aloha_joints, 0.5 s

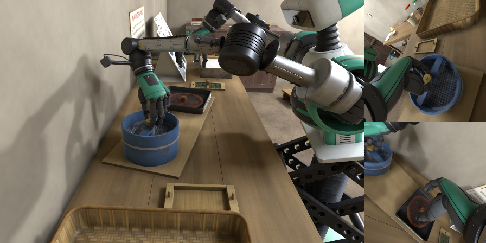R joints 122 46 -79 115 78 -88 60, 520 -89 213, -1 0 -100, 99 16 -1, 70, tips 15 4 124, 23 89 125, 7 89 125, -10 40 66, -21 39 59. L joints 131 9 -135 49 125 -115 161, 598 203 117, 1 0 -100, 74 -68 1, 23, tips 15 -28 124, 24 -66 125, 7 -65 126, -10 -41 66, -21 -39 59. Torso joints 139. Base. Camera 391 866 486, 15 -87 -48, -98 -18 2
[2.281, 0.148, -2.363, 0.848, 2.182, -2.007, 2.816, 0.24, 0.015, -0.028, 0.124, 0.024, -0.066, 0.125, 0.007, -0.065, 0.126, -0.010, -0.041, 0.066, -0.021, -0.039, 0.059, 2.130, 0.801, -1.381, 2.000, 1.363, -1.529, 1.045, 0.73, 0.015, 0.004, 0.124, 0.023, 0.089, 0.125, 0.007, 0.089, 0.125, -0.010, 0.040, 0.066, -0.021, 0.039, 0.059, 0.139, 0.000, 0.000, 0.000]

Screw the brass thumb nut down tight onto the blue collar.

[2.425, 0.265, -2.328, 1.249, 1.907, -1.792, 2.461, 0.05, 0.016, -0.040, 0.121, 0.022, -0.060, 0.124, 0.006, -0.059, 0.124, -0.010, -0.041, 0.063, -0.021, -0.039, 0.057, 2.130, 0.799, -1.381, 1.999, 1.363, -1.529, 1.045, 0.73, 0.015, 0.004, 0.124, 0.023, 0.089, 0.125, 0.007, 0.089, 0.125, -0.010, 0.040, 0.066, -0.021, 0.039, 0.059, 0.139, 0.000, 0.000, 0.000]
